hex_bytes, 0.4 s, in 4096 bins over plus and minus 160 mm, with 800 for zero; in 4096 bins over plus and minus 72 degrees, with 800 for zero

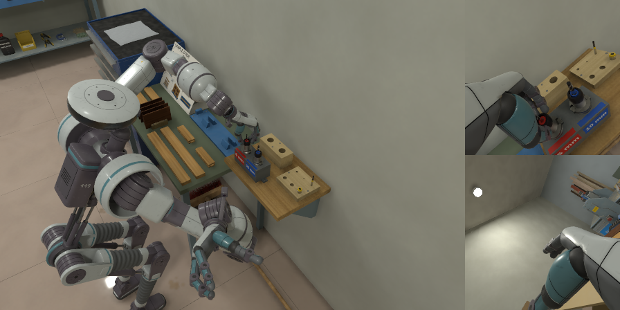R -6 766 407, 64 -16 -75, -77 -23 -60, 119, tips 21 -14 152, 30 130 154, 6 130 154. L 52 1077 1222, -1 100 1, -93 0 -37, 26, tips 22 -35 153, 34 -82 154, 9 -82 153. Camera 1217, -1 69 72, 100 1 0

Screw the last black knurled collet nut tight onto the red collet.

8008018008008008000008008008008008008008008008008097FE8128037FD36BBB47F583F7F98037C68028007CC801
